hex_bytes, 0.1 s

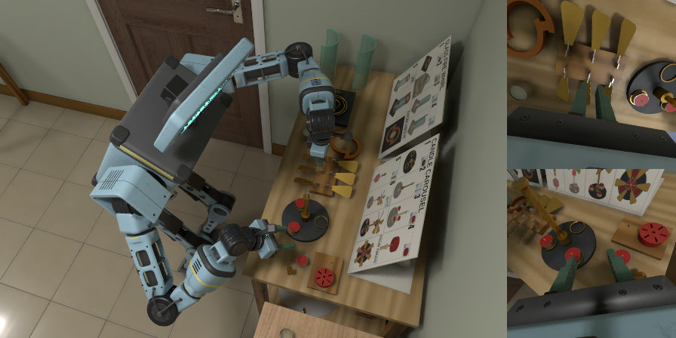R 19 1229 559, 73 61 29, 37 0 -93, 54. L 145 1207 834, 4 100 -2, -31 0 -95, 15. Base. Camera 1311, -6 83 56, 100 7 0

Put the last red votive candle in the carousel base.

7A88E180E82F80D7EC833800800800800800800DC9800800800
